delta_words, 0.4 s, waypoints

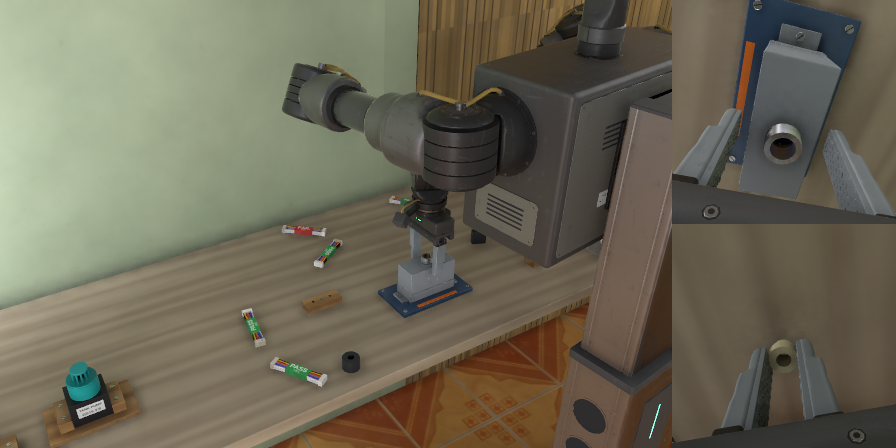R 362 822 1514, 0 100 0, -50 0 87, 20. L 168 773 1154, 0 100 0, -50 0 87, 64. Base. Camera 858, -1 51 86, 100 3 0

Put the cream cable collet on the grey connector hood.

R left 53 up 84 near 97 close 20 L left 16 up 23 near 10 tipaway 0
